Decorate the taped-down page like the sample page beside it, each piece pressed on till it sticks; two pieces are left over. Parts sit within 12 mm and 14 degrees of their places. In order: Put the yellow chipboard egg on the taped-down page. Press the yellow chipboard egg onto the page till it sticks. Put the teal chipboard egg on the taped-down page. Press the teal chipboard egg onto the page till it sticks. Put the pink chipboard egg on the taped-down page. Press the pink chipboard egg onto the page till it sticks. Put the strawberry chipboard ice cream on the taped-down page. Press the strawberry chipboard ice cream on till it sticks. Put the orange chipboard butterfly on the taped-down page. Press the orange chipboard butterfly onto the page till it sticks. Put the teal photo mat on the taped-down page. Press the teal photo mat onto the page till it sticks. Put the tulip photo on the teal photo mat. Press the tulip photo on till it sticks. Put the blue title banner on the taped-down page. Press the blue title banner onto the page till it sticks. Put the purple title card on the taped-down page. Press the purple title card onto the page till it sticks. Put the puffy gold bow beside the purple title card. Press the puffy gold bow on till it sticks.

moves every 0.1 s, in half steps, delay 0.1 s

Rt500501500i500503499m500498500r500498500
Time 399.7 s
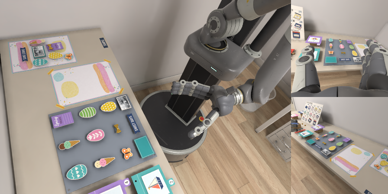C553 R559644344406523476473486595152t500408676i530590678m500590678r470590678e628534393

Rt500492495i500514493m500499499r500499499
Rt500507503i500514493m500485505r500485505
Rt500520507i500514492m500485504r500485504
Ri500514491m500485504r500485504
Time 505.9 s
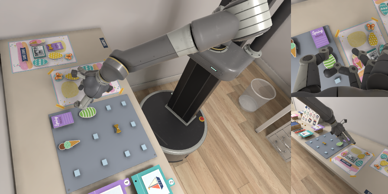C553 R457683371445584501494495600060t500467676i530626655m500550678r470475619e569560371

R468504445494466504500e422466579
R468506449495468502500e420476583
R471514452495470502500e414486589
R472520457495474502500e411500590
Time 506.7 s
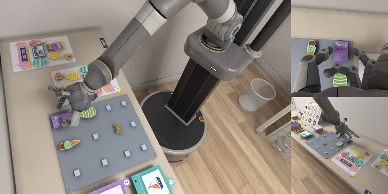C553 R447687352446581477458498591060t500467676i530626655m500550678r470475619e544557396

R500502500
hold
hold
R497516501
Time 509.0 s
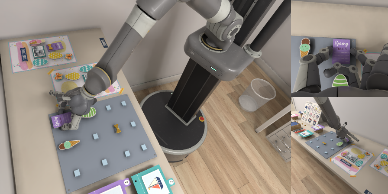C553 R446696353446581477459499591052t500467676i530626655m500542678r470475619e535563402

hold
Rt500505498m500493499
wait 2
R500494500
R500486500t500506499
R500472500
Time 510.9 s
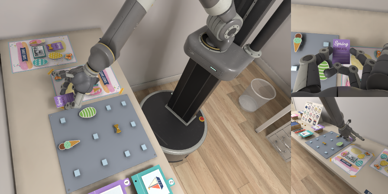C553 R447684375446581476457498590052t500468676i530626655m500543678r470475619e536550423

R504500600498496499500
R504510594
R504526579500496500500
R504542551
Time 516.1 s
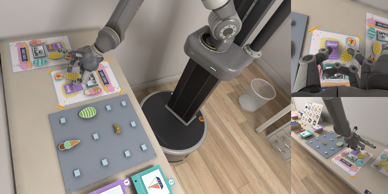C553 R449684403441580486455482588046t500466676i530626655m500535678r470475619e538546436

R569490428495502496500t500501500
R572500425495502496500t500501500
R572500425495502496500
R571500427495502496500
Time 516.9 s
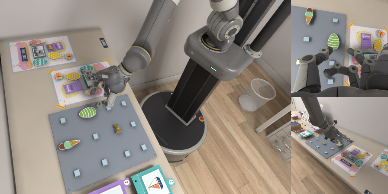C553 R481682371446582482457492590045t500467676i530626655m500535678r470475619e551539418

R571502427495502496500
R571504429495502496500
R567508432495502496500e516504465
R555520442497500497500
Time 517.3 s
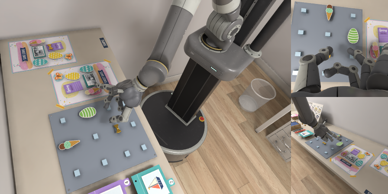C553 R497683355448583480458496591045t500467676i530626655m500535678r470475619e556539409

R540528458497500497500
R522520476
R507506492
hold
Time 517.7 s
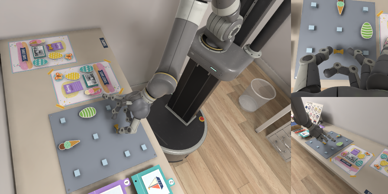C553 R503687349449583479459498591045t500467676i530626655m500535678r470475619e555541405

hold
R500518500
R500532500500498500500
R501534498
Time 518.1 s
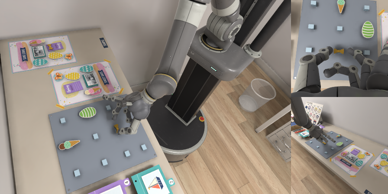C553 R503691349449583478458498591045t500467676i530626655m500535678r470475619e552544404

R503528499500498500500
R502522501
R499518502
R497510503
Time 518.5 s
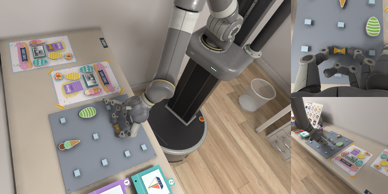C553 R503696349449583478457498590045t500467676i530626655m500535678r470475619e549548402

R498502506
hold
R499502502
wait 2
Rm500496500
Rt500502500
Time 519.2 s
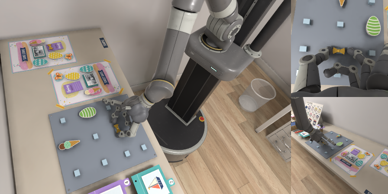C553 R503696349449583478457498590045t500466676i530626655m500535678r470475619e548548403

Rt500503500
Rm500496500
Rt500504500m500496500
Rm500496500
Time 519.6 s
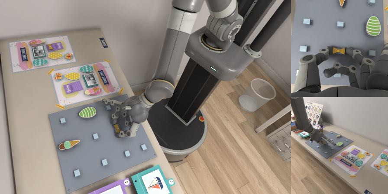C553 R503696349449583477457498590040t500467676i530626655m500530678r470475619e548548403

Rt500504499m500496500
Rm500496500
Rm500496500
Rm500496500
Rt500503498m500495499
Rm500494499
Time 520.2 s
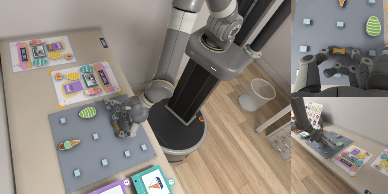C553 R503696349449583478457498590036t500467676i530626655m500527679r470475619e548548403

Rm500493498
R500494500t500503499
R500486500t500503500
R500474500
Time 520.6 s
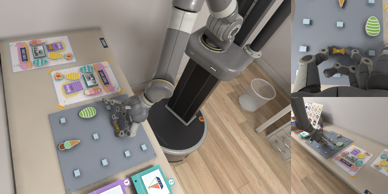C553 R503695349449583478457498590036t500467675i530626655m500526679r470475619e549547403

R500468500
R500478500
R500492500
hold
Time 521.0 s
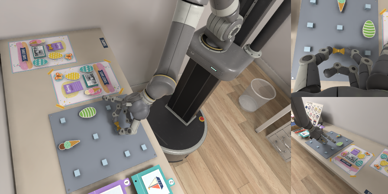C553 R503690349449583478457498590036t500467676i530626655m500526679r470475619e553543404

hold
R486480514
R470464533
R450468556500498500500
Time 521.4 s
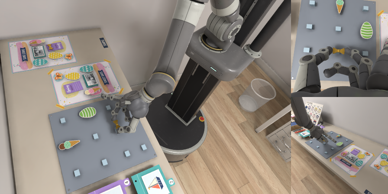C553 R500686353449583478457498590036t500467676i530626655m500526679r470475619e555540408

R436484571501496498500e478490562
R429496577501496498500e465500568
R428500579e466504566
R429500577500496500500e468508565
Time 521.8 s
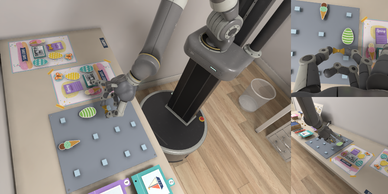C553 R485684369450584477455498589036t500467676i530626655m500526679r470475619e549540421

R429500577e470510566
R428500579499498502500e471512568
R429498577497496501500e472514566
R431500578e475516565
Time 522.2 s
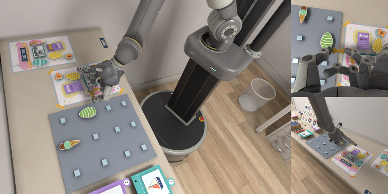C553 R469684386451583475452498588036t500467676i530626655m500526679r470475619e542542436

R429502577500498500500e475520565
R434512571500496500500
R444522560
R466536538
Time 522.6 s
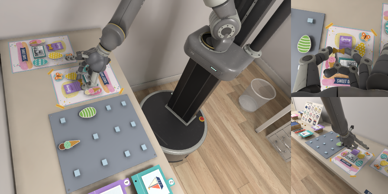C553 R454687402452584474450498587036t500467676i530626655m500526679r470475619e536548449

R485544516
R497542503
R502530501
R500514500
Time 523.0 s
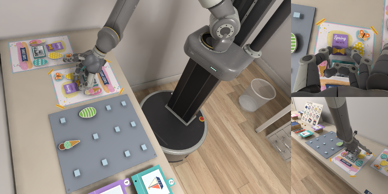C553 R452696404452584474450498587036t500467676i530626655m500526679r470475619e530555453

hold
hold
hold
Rt500501501m500503500
Rm500503499
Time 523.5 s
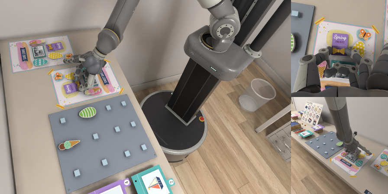C553 R452696404451584474451498587037t500467676i530626655m500526679r470475619e530555453

Rt500502500
Rt500503500m500503499
Rt500503499m500504500
Rt500502499m500506501
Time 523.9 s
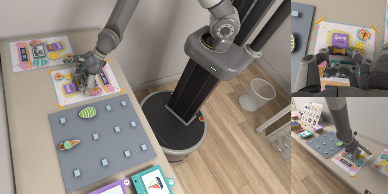C553 R452696404451584474451498587039t500468676i530626655m500531678r470475619e530555453

Rt500500499m500504501
Rt500498500
hold
Rm500500499
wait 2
R499480502507500505500
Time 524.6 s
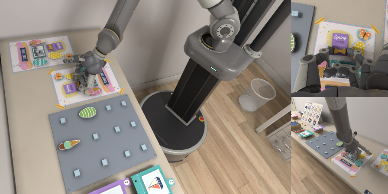C553 R452696404451583474451498587043t500468676i530626655m500534678r470475619e530555453

R497460507512500507500
R493466519516500508500
R485486533518500509500
R481504531516500508500
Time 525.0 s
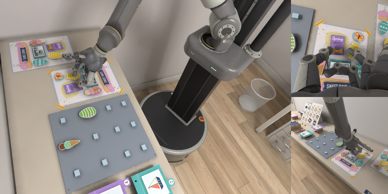C553 R451690407447583482451487586043t500468676i530626655m500534678r470475619e534549444

R488512521512500507500
R496518509
R499518504
R500512500
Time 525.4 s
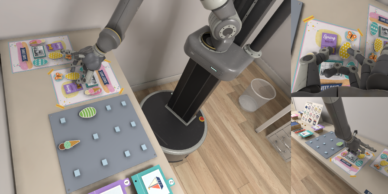C553 R449692411444582487451480585043t500468675i530626655m500534678r470475619e533551441

Rt500498501
R499510502t500497501
Rt500495502
R499504502t500494503
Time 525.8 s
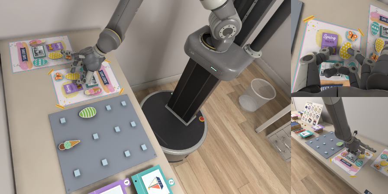C553 R449693411444582487451480585042t500469675i530626655m500534678r470475619e533551442

R501480503500504500500t500493503
R506450507496510499500t500493503
R521424519490518498500t500499500
R539418532484524496500t500503498
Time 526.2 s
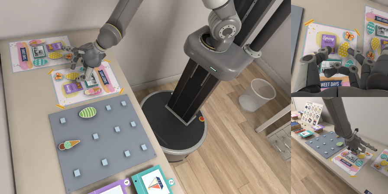C553 R451683413443582488458484589049t500463678i530626655m500534678r470475619e540544442

R551430546483526495500t500504498
R555444552483524495500
R549458545484520496500t500502499
R539468537489516496500
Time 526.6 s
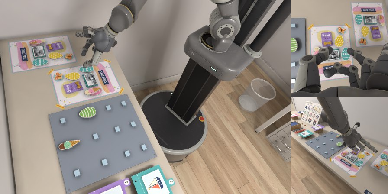C553 R462670423443582488474497597045t500466676i530626655m500534678r470475619e555533450

R522482519494510498500
hold
R500502500
hold
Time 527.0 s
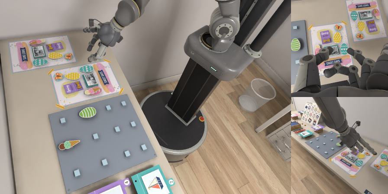C553 R464668426444582488479500598044t500467676i530626655m500534678r470475619e558531452

hold
hold
R500500500
hold
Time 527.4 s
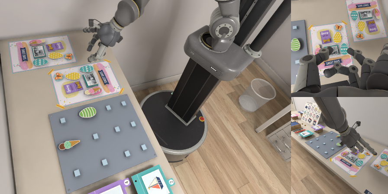C553 R464668426444582488479500598044t500467676i530626655m500534678r470475619e558531452

hold
hold
hold
hold
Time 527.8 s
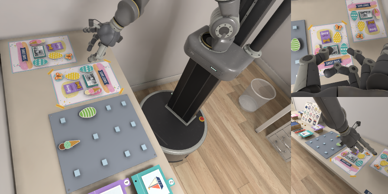C553 R464668426444582488479500598044t500467676i530626655m500534678r470475619e558531452

done
